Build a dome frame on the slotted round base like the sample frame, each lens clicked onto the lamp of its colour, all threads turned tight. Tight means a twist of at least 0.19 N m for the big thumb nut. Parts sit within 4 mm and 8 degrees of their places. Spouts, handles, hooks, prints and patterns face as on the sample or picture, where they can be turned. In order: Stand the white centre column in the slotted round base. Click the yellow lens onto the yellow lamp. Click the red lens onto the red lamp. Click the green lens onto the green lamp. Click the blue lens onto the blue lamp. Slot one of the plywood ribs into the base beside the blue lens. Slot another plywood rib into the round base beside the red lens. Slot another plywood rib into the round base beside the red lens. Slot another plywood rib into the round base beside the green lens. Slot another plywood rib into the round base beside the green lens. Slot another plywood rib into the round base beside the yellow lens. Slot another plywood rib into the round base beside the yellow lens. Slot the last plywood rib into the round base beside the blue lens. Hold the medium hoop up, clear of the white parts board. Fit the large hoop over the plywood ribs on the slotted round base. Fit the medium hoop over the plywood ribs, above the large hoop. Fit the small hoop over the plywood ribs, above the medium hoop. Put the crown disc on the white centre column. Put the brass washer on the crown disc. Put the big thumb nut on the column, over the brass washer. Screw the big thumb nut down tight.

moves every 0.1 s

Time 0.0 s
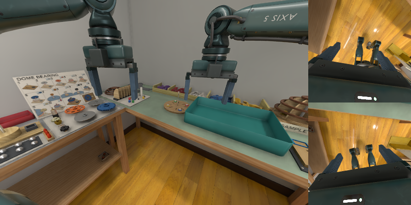C525 R542538331500600500596500473110e582496268 L472530321500600499596500472110e406494289 E516525

hold
R500498500 L500498500
R500493500e500493500 L500493500e500493500
R500486500e500485500 L500486500e500486500
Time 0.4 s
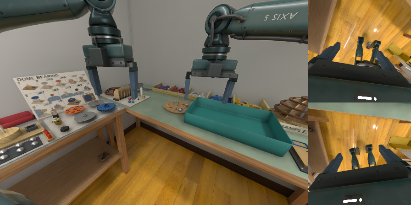C525 R542537331500600500596500473110e582497268 L472529321500600499596500472110e407495289 E516525

R500480500e500480500 L500480500e500480500
R500476500e499479500 L500476500e501478500
R500474500e498478500 L500474500e501478500
R500477500e499479500 L500477500e501479500
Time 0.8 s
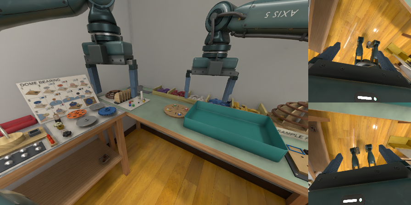C525 R542536331500600500596500473110e581497268 L472528321500600499596500472110e407495289 E516525

R500480500e500480500 L500480500e500479500
R500480500e500480500 L500480500e500479500
R500480500e500480500 L500480500e500480500
R500481500e501480500 L500481500e500480500
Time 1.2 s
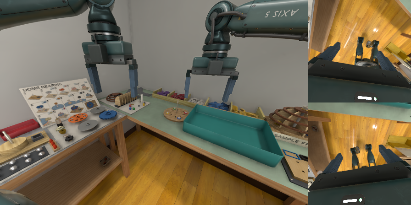C525 R542536331500600500596500473110e581497268 L472528321500600499596500472110e407495289 E516525

R500480500e500479500 L500480500e500480500
R500479500e500479500 L500480500e500480500
R500480500e500480500 L500480500e500480500
R500481500e500480500 L500481500e500480500
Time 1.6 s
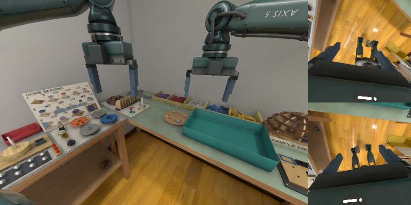C525 R542536331500600500596500473110e581497268 L472528321500600499596500472110e407495289 E516525

R500482500e501480500 L500481500e499480500
R500484500e502480500 L500484500e498480501
R500490500e502486500 L500490500e498486501
hold
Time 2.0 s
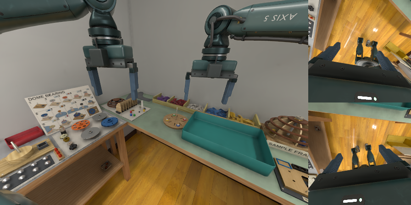C525 R542538331500600500596500473110e582496268 L472530321500600499596500472110e406495289 E516525

hold
hold
hold
hold
B501501500
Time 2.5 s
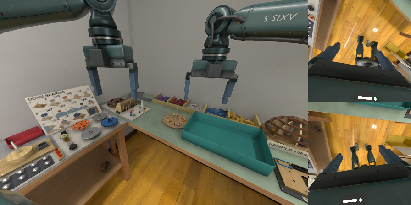C525 R542537331500600500596500473110e582496268 L472529321500600499596500472110e406494289 E516525

L500500500 B505503498
B511507495
B518511492
B525516490
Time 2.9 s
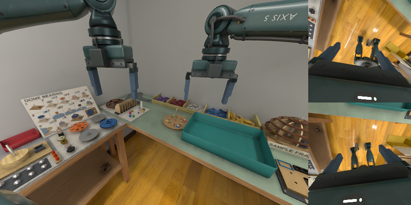C525 R542537331500600500596500473110e582496268 L472529321500600499596500472110e406494289 E516525

B531520488
B537523485
B542526483
B547528481
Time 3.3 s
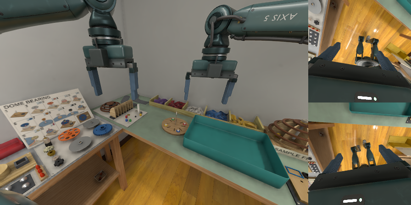C525 R542537331500600500596500473110e582496268 L472529321500600499596500472110e406494289 E516525

B551531480
B555533478
B558535477
B560536476
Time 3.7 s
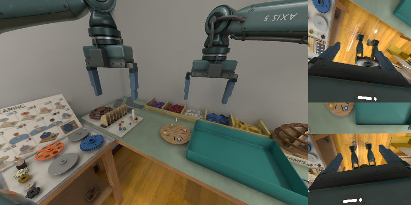C525 R542537331500600500596500473110e582496268 L472529321500600499596500472110e407494289 E516525

B561537475
B561537475
B561537475
B560537476
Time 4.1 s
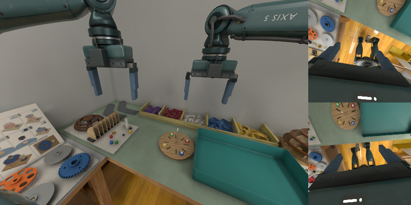C525 R542537331500600500596500473110e582496268 L472529321500600499596500472110e407494289 E516525

B558536477
B556534478
B553532479
B549529480
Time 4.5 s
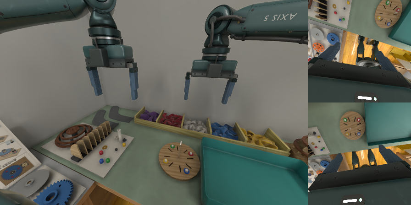C525 R542537331500600500596500473110e582496268 L472530321500600499596500472110e407494289 E516525

B544527482
B539524484
B533521486
B527517489
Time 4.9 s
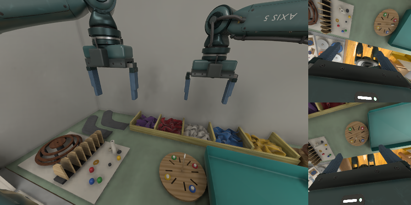C525 R542537331500600499596500473110e582496268 L472530321500600499596500472110e407494289 E516525

B521513492
B514509494
B507505497
hold
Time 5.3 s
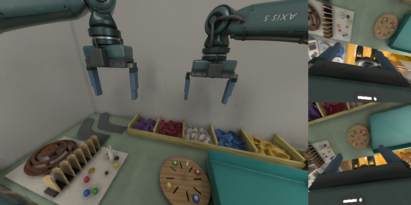C525 R542537331500600499596500473110e582496268 L472530321500600499596500472110e407494289 E516525

hold
hold
hold
hold
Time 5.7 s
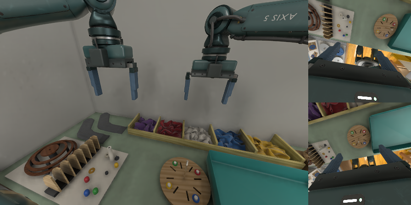C525 R542537331500600500596500473110e582496268 L472529321500600499596500472110e406494289 E516525

E505508
E517530
E531556
E538570
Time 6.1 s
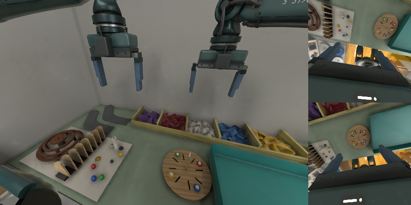C530 R548535329500600500595500467110e584494264 L477527323500600499594500466110e410492295 E519531

E534562
hold
hold
hold
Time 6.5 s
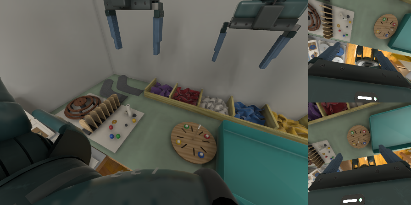C542 R559530324500600500590500457110e588489255 L489523326500600499590500456110e418487306 E526543

hold
hold
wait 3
L500502502500501500500
L500507505499502500500
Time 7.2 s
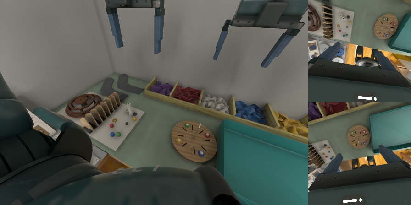C543 R560530324500600500590500456110e588489255 L489523327500600499589500454110e419487307 E526543

L499512509499504499500e498512511
L499517512499506499500e497518516
L498522515499507499500e496522518
L497526517499507499500e495526519
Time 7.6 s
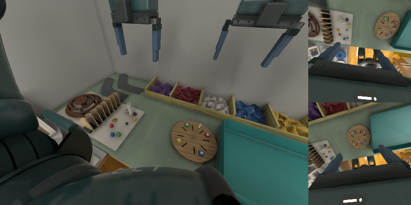C543 R560530324500600500590500456110e588489255 L488531332501600497585498447110e418494313 E526543

L495530519499507498500e493531519
L493533521499508498500e491534517
L491536522499508498500e490536515
L488538521500506498500e488537512
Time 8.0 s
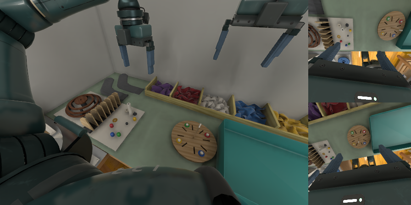C543 R560530324500600500590500456110e588489255 L485546341503600495578494437110e414508320 E526543

L485539520500505498500e486538508
L482539519501505499500e485536504
L480538518502504500500e484534500
L478535516502503501500e486530498
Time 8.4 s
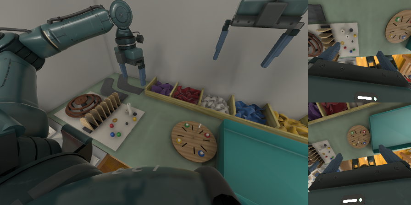C543 R560530324500600500590500456110e588489255 L477562349505600497573494432110e408524322 E526543

L477532513502502502500e485527495
L477528511502501502500e487523494
L479524509502501502500e488518493
L482520506501501502500e491513494
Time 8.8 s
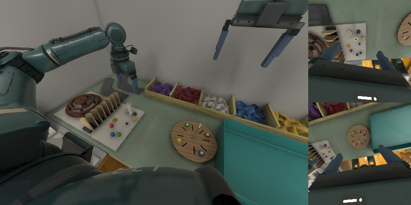C543 R560530324500600500590500456110e588489255 L468574353502600499572498430110e402534320 E526543

L486514504501500502500e493509495
L491509503501500502500e494507496
L495504502
hold
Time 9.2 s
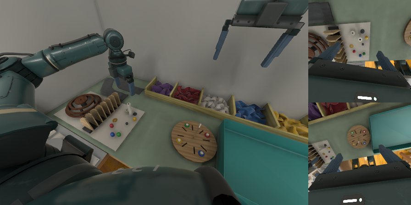C543 R560530324500600500590500456110e588489255 L465577354500600500572500430110e400537318 E526543

L500500500
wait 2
R505503494500500500460 L500504500500501500460
R512507487500500500460 L500507500500501500460
R522511477500500500460 L500509499500501500460
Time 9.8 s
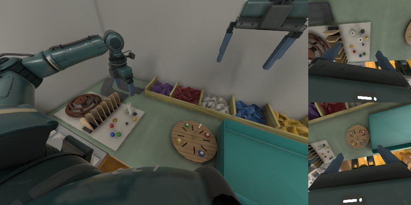C543 R562532321500600500590500456099e591489252 L465579354500600500571500430100e400537318 E526543

R530516468500501500460 L501509499500502500460
R537519461500503501460e538505461 L500512500500503500460
R540521458499505501460e537508456 L500516500500504500460
R540522456499509500460e534512454 L500519499500504500462
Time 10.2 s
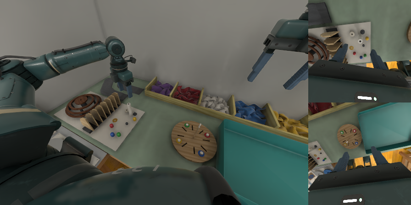C543 R577539306499600500588501453063e606492236 L465584354500600500568500427064e399539318 E526543

R540522457499513500461e531515453 L500521499500505500500
R541522457500516500500e528518452 L500520500500505500500
R541521457500517500500e524522452 L500518500500504500500
R540521456499517500500e521527452 L500516500500503500500
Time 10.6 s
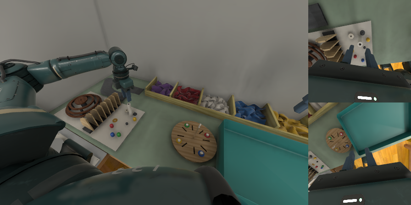C543 R594549287500600501576501435027e619500215 L465593354500600500563500422035e399541317 E526543

R540522457499517500500 L500513500500502500500
R539521459499515500500e517540457 L500511500500502500500
R536519462499512499500 L500510499500502500500
R528515470499509499500 L500506500
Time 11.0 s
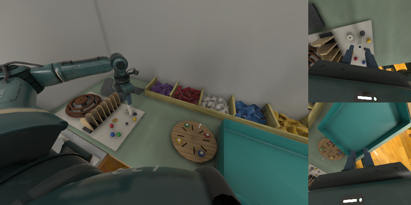C543 R611558269500600500559500419024e625516196 L465598354500600499561500420035e399542317 E526543

R519510480500505500500 L500503500
R509505490499502500500
L500500500
hold
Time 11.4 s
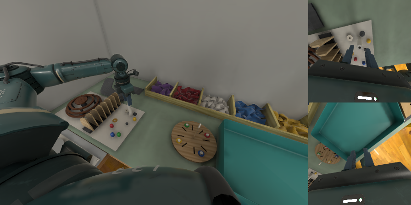C543 R616561264500600500555500417024e626522191 L465599354500600500560500420035e399542317 E526543

hold
R501500500 L500506500
L501513500
L500517500
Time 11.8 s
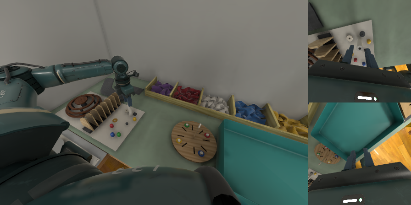C543 R616561264500600500555500417024e626521191 L465602354500600499560500420035e399543317 E526543

L500516501
L500513500
L501508500
hold
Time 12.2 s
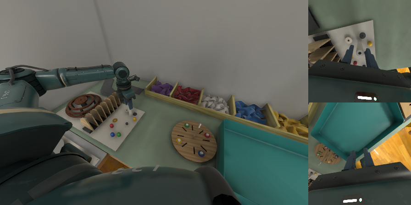C543 R616560264500600500555500417024e626521191 L465607354500600500561500420035e399544317 E526543

L500501500
L500500500500500500480
hold
hold
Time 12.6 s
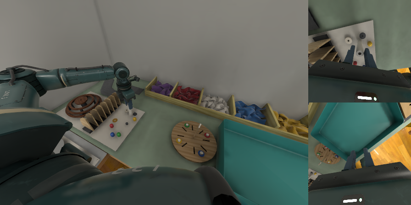C543 R616560264500600500555500417024e626521191 L465607354500600500561500420024e399544317 E526543

hold
hold
hold
L500492499500500500496
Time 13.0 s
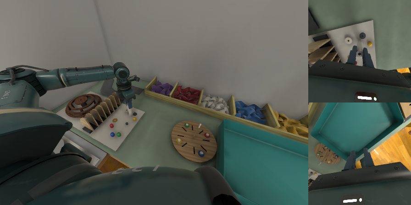C543 R616560264500600500555500417024e626521191 L465607354500600499561500420018e399544317 E526543

L500482499
L504472498
L511468495
L524472489499501500500
